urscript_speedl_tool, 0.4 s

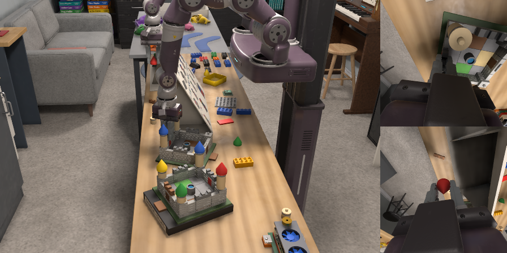R -156 552 1580, -1 100 0, 100 1 -3, 30. L -81 704 1210, 0 100 0, 95 0 -31, 12. Base. Camera 770, 0 48 88, 100 0 0

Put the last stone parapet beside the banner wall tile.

speedl(in_tool([-0.001, 0.001, 0.000, 0.00, 0.00, 0.00]), a=5) # right
rq_move(255) # right
speedl(in_tool([0.000, 0.002, 0.002, -0.01, 0.00, 0.00]), a=5) # left
rq_move(183) # left
set_base([0.000, 0.000, 0.000])
